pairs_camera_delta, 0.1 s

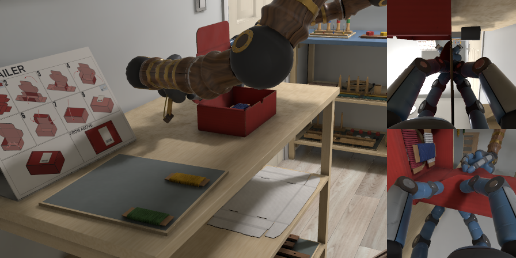R 127 -198 1563, -47 58 -66, -75 -66 -5, 45, tips 0 -33 179, 35 -1 179, 0 32 178, -33 0 179. L 16 -137 1407, 50 0 87, -69 60 40, 2, tips 0 10 176, 11 -1 176, 1 -11 176, -10 0 177. Base. Camera 485, -5 -94 -33

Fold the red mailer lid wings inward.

R: position x=-5 y=+3 z=-4 rotation rx=+0.1 ry=+0.2 rz=+0.0 grip=-8 thumb thumb_x=+0 thumb_y=+5 thumb_z=+0 index index_x=-5 index_y=+1 index_z=+0 middle middle_x=+0 middle_y=-4 middle_z=+0 ring ring_x=+5 ring_y=+0 ring_z=+0 | L: position x=+0 y=+0 z=+0 rotation rx=+0.0 ry=+0.1 rz=+0.0 grip=-2 thumb thumb_x=+0 thumb_y=-26 thumb_z=-20 index index_x=-33 index_y=+7 index_z=-26 middle middle_x=-6 middle_y=+34 middle_z=-27 ring ring_x=+37 ring_y=-4 ring_z=-31 | base forward=+0 left=+0 turn_left=+0.0
